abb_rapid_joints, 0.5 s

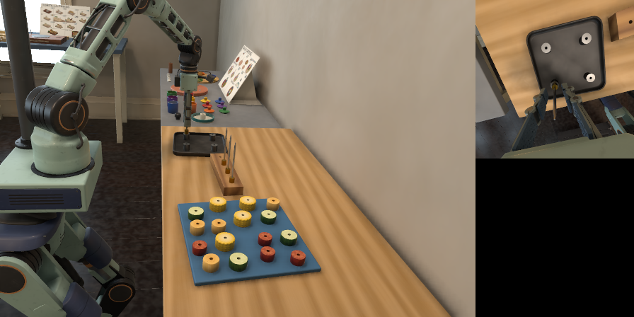R joints -50 37 4 85 -3 58 55, 372 445 89, 0 0 -100, 0 -100 0, 36. Torso joints 344. Base. Camera 278 -940 578, 20 89 -42, 98 -17 9
MoveAbsJ [-49.6,37.3,4.2,84.7,-3.1,57.9,54.7], vmax, fine, tool0;
g_MoveTo 36.0;
Set_torso [344.2];
Set_base [0.0,0.0,0.0];

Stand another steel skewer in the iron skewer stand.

MoveAbsJ [-47.1,29.2,4.3,79.5,-2.3,71.4,51.6], vmax, fine, tool0;
Set_base [0.0,-0.1,0.0];
